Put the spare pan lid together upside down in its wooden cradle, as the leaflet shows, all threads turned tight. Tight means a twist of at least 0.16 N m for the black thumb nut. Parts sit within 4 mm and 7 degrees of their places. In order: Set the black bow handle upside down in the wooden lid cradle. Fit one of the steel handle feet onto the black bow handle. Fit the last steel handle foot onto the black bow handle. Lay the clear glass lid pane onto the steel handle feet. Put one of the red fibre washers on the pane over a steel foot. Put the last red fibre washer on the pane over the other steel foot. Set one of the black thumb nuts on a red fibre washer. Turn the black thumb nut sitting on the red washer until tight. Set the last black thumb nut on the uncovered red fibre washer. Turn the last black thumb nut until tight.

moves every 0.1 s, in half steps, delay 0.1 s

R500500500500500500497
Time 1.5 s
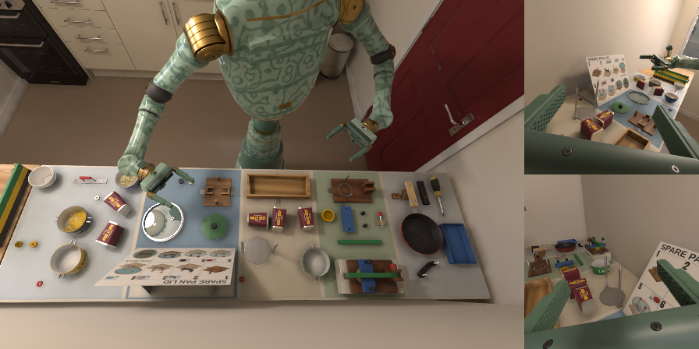C565 R441707328588507453456478413110e412682420 L578693369419507441441504581110e632674472

R518480478496500498500 L522486480500488503500
R544450442489500494496 L556466448500470506500
R564426416485502490500 L589454425500456506500
R570416410486502488496 L606450420503448506500
R569410416489504488500 L619450425505444509500
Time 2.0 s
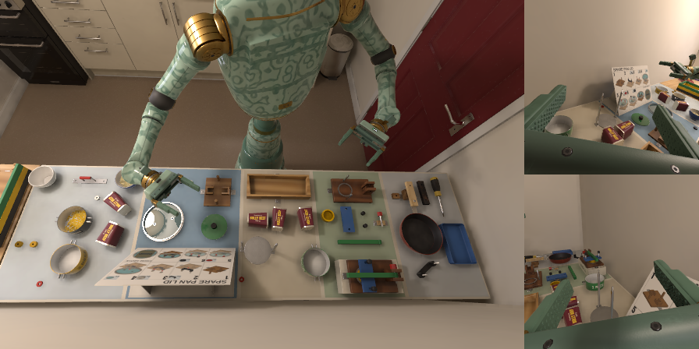C565 R450696315588499453454474415099e415684414 L591686358434505425425502566110e633674471

R571404423491504487496 L630450434508440512500
R569402430492506486500 L641454445512438510500
R569402436496506484495 L646460457514436509500
R567404440499506484500e539508445 L652466473515434510500
R563408447503506486496e537504446 L659472491519434512500
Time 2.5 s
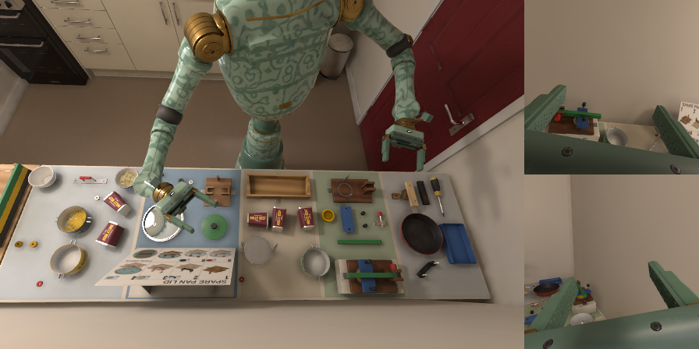C565 R467673298586486450449474418090e423687397 L622675343476509403403491523110e642661468

R557414452506508486500e529496451 L661482514524432514500
R552420459512508486495e520490457 L654490536528434512500
R548428463516510488500 L641496554531436512500
R542438469519512491495 L628500567531440512500
R534452471521514494500 L611502577532444514500
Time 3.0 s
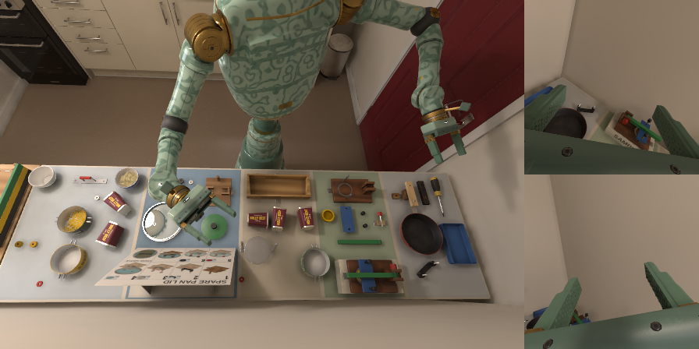C565 R484650285580481443440489421076e429686385 L665670349535532412411481458110e650636468

R525462474526514495496 L599502588535446514500
R515476478528518498500 L579502596536450513500
R505488482528520501495 L564500601535454514500
R493500487530522502500 L548498601534460512500
R481510488532524505496 L538496599534466512500
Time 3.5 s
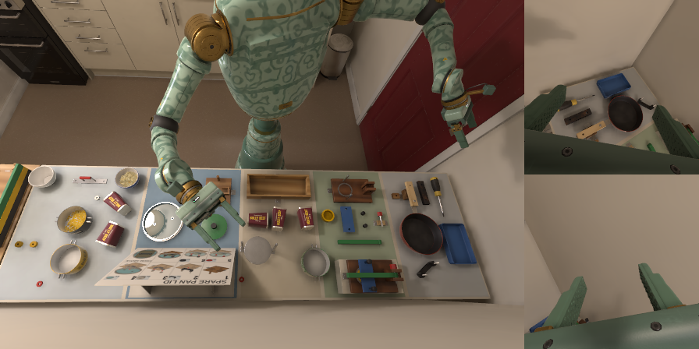C565 R488644279570496428429507430067e424678378 L687671373562559448441491420110e651628473

R466520493534528507500 L524496573525476509500
R453528497535532508495 L512498536
R442536502535534511500
R430538510534534512496
R422542519534536512500
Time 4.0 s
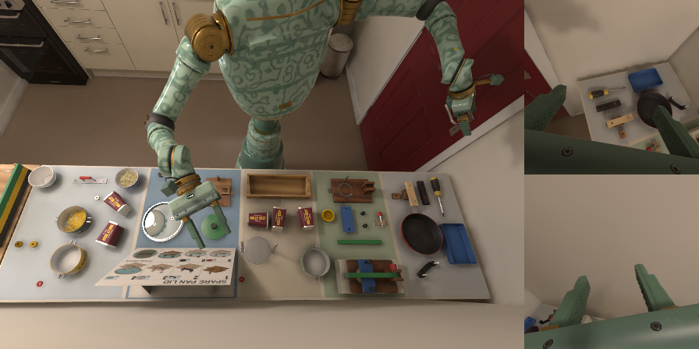C565 R479650278550522416414518453058e421676377 L691670385565568465453500412110e651626476

R413544527535538514496e436450516
R407542535533536515500e396396523
R405542545532536517496e389360527
R405542553532536517500e413364530
R405540559531536515497e442390529
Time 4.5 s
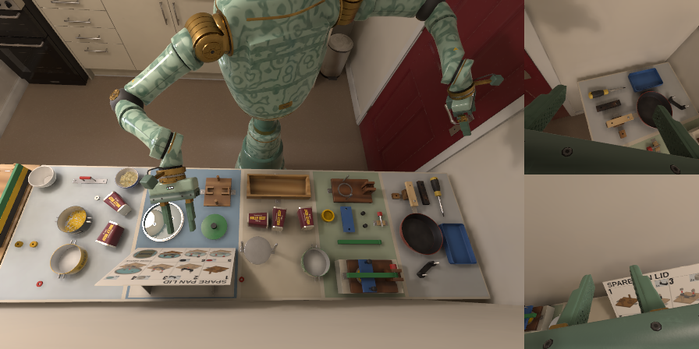C565 R453662287513554417401513494046e401656383 L691670385565568465453500412110e651626476

R410536565531534515500e459418533
R414532569529534514500e471436533
R436522554522524509500e481456526
R468512527511512506500
hold
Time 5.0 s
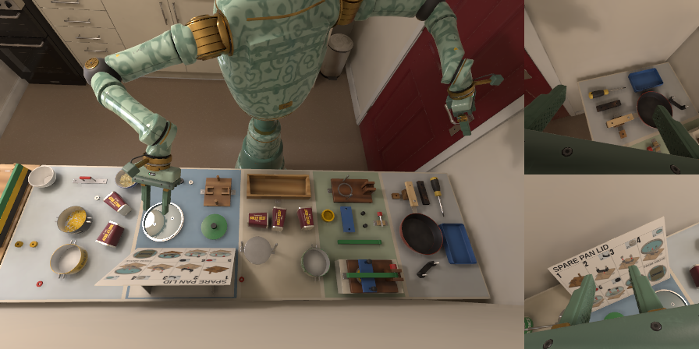C565 R433670302486571431402501521043e391637392 L691670385565568465453500412110e651626476

hold
hold
hold
R506502500503496500500
R517506501506490500500
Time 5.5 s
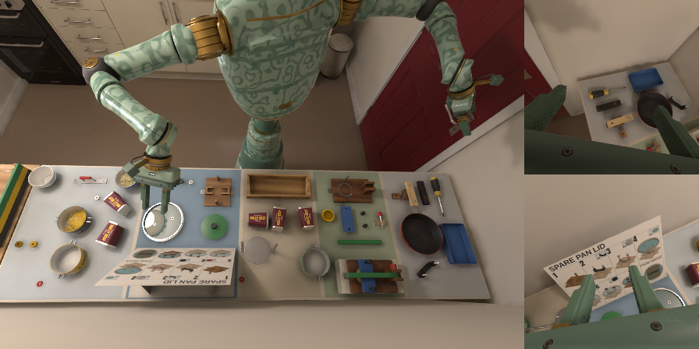C565 R433670302485572432402500522043e391636391 L691670385565568466453500412110e651626476

R531512498506482500500
R544516497507474499500
R554518499509468497500e506502486
R562520502510462499500e506500483
R573520502509456497500e509496478
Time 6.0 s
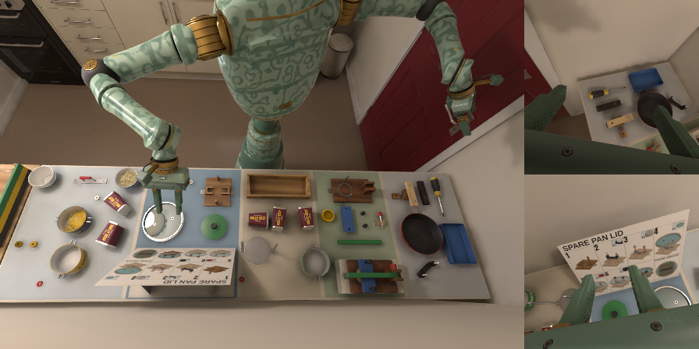C565 R442674301497576435400500504043e392635389 L691670385565568466453500412110e651626476

R583520507509450495500e508494479
R587516511506446492500e509488478
R590510514505446490500e508488479
R589504516502446487500e509484478
R584494514496446484500e508476479
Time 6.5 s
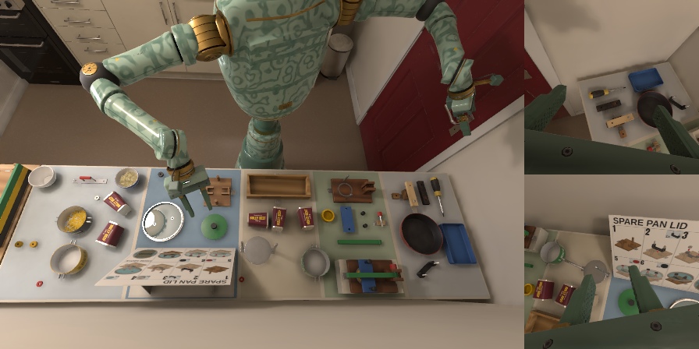C565 R465679304531579447410506456043e394632382 L691670385565568466453500412110e651626476

R577488513492450483500e509474483
R570478508488456478500
R558464501484466474500e506472489
R546454493480474472500e502488496
R534442484477484470500
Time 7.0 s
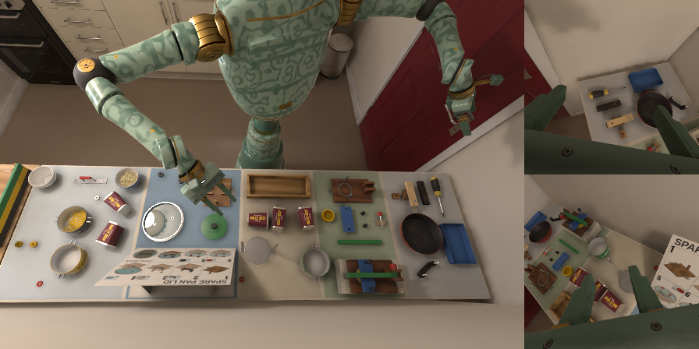C565 R483673306563565458435514425043e396624377 L691670385565568465453500412110e651626476

R523434478476494468500
R514424471476506465500
R504420466477514464500
R493422466481520465500
R481428463484528468500e498544515
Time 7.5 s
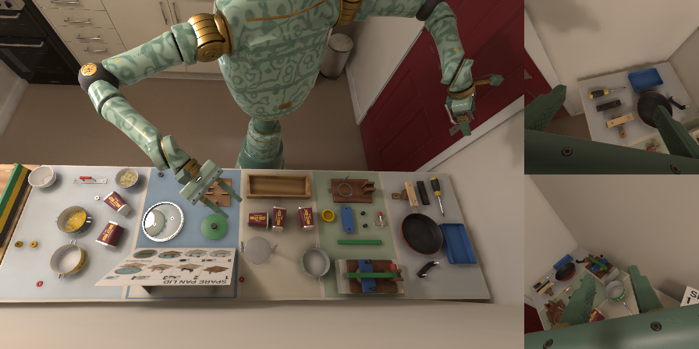C565 R488655298577534446438516423043e395630380 L691670385565568466453500412110e651626476

R467438459487534471500e509588519
R455448457489540477500e531638518
R442464458495544483500e542632513
R431480461500546489500e544600509
R422496466506548495500e538574508
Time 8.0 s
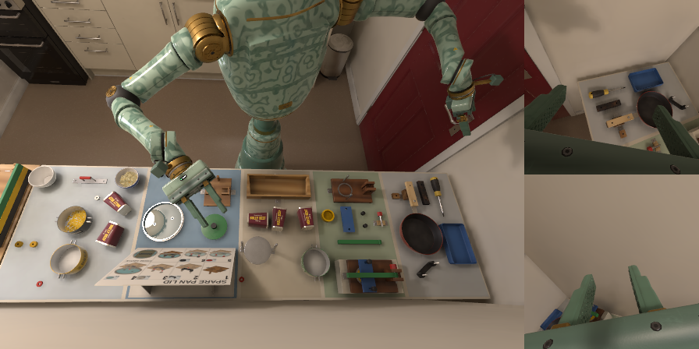C565 R479642288562515423422524442043e400654384 L691670385565568466453500412110e651626476

R417512476511548500500e514530509
R416526486515546505500e505514509
R418536497521542511500e500506511
R422546507525538512500
R429552517529534514500
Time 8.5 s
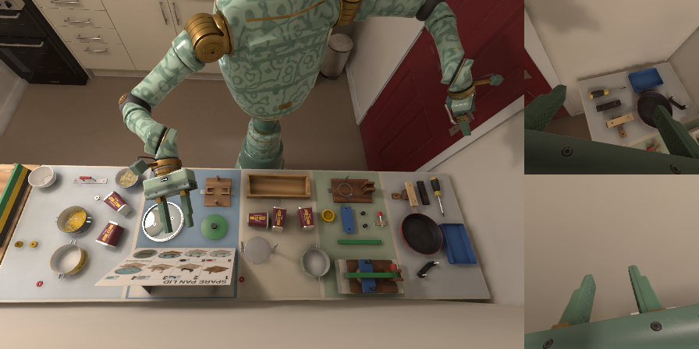C565 R459645283527524407406527480043e404664386 L691670385565568466453500412110e651626476

R438552525529532517500
R451550532531526518500 Le500470497
R458550537532520517500
R465548538532516514500 L503496503500498500500
R466546540531512512500 L500504503
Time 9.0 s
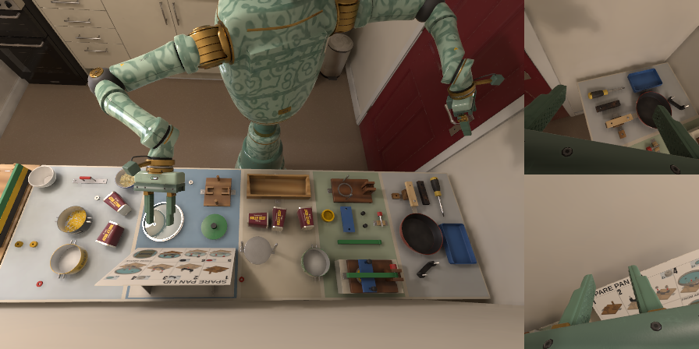C565 R441660290498552415402514512043e392642388 L691670385565568466453500412110e651627476

R473538539529508511500
R480532535525506509500
R486528529521504508500
R489520524515502505500
R492514518511502503500
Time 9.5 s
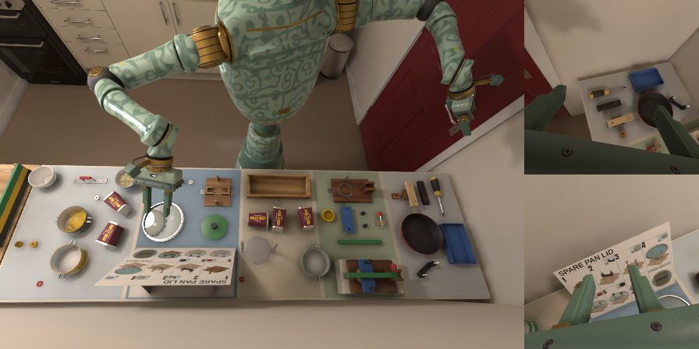C565 R435668299488568428402503519043e391642389 L691670385565568466453500412110e651626476

R495508513507502502500
hold
hold
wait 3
R496500501
R494498503
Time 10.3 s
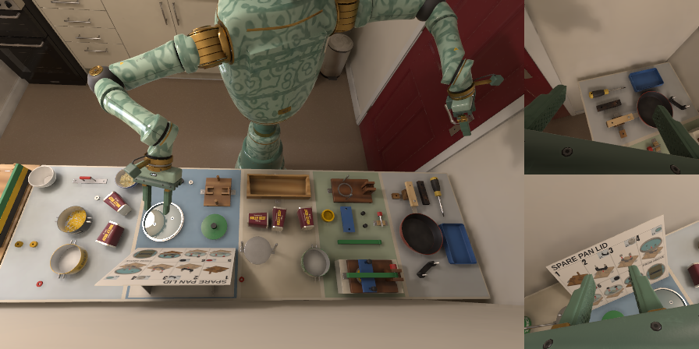C565 R434670301486572432402500521043e391642390 L691670385565568466453500412110e651626476

R491498503
R493498504
hold
R499500501
hold
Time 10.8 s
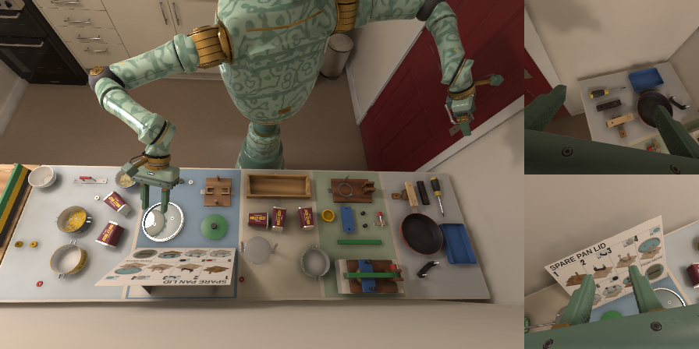C565 R433670302486572432402501521043e391643391 L691670385565568466453500412110e651626476

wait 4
R500500500
R500506500e501512499 L500506500e500512500
R500516500e503526497 L500516500e501526501
R500524500e504538499 L501526501e501536501
R500530500e504544499 L500530500e501540501
R500538500e503550500 L500538500e501546501
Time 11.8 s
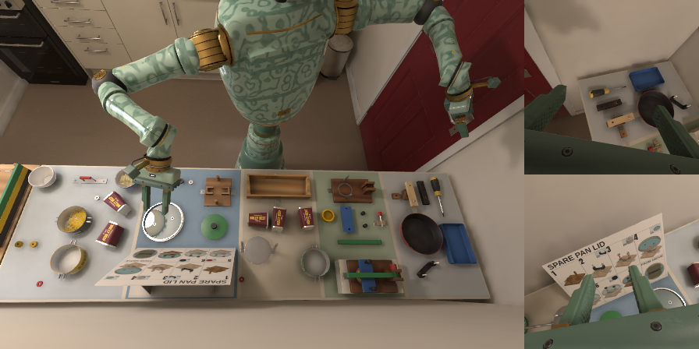C565 R433673302486572432402500521043e391648391 L691673385565568466453500412110e651631476

R499550501e503556500 L500548500e501554501
R500550500e503556500 L501550501e501556501
R500550500e503554500 L501550501e501554501
R500546500e501550499 L500546500e501550501
R500544500e501548499 L500544500e501550499
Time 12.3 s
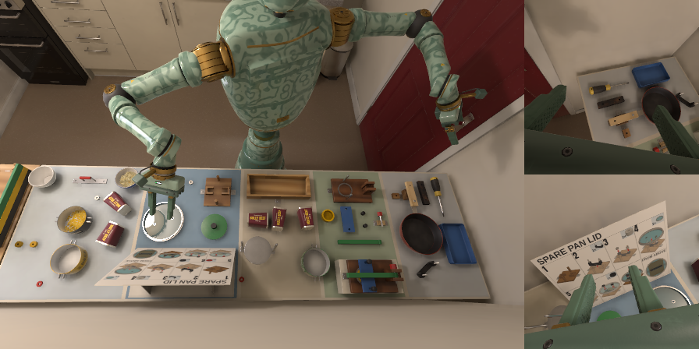C565 R433686302486572432402500520043e392662391 L691686385565568466453500412110e651644476

R499544501501500501500e501546499 L499542501e501552499
R499544501e501544499 L499544501e501550499
R500544500e501544501 L500544500e501548499
R500542500e501544501 L500542500e501546499
R500538500e501544501 L500540500e501544499
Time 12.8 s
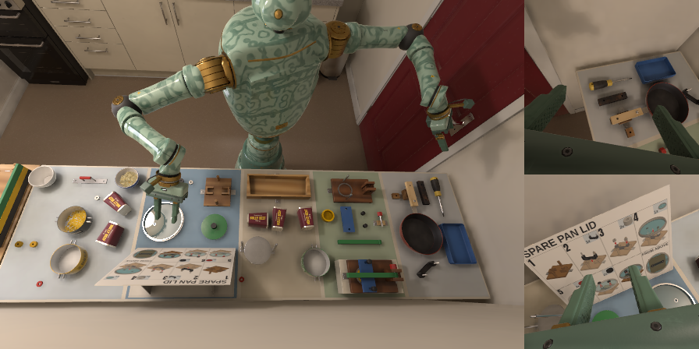C565 R433698302486572432402500520043e392675391 L691698385565568466453500412110e652658476

R501538501e500544500 L500538500e501544499
R500542500e500546500 L500542500e501548499
R500544500e501548501 L500546500e503550500
R500542500e501546501 L500544500e503548500
R500538500e501544501 L500538500e503544500
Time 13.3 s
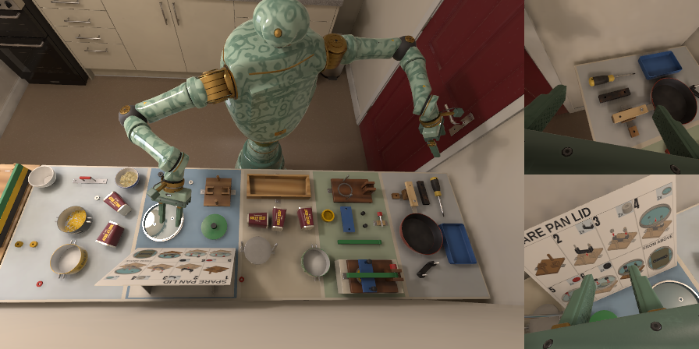C565 R433709301486572432402500520043e393687391 L691710385565568466453500412110e652670476

R499542501e501544501 L499542501e501544499
R500542500e501544501 L500540500e501544499
R500542500e501544501 L500542500e501544499
R500538500e503544500 L500540500e503542500
R499540501e503546500 L500540503e503542500
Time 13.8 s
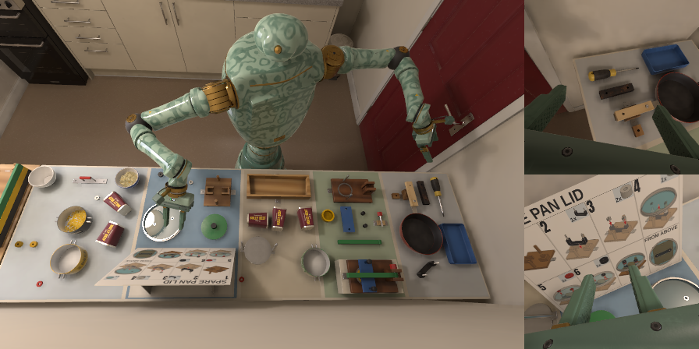C565 R433720301486572432402500520043e393698391 L691720385565568466453500412110e653682476

R499542501e503548500 L501542501e503544500
R500544500e503552500 L500544500e503548497
R500546500e504552502 L499544499e503550497
R500542500e504550502 L499542501e503546500
R499540501e504548502 L500540503e503542500
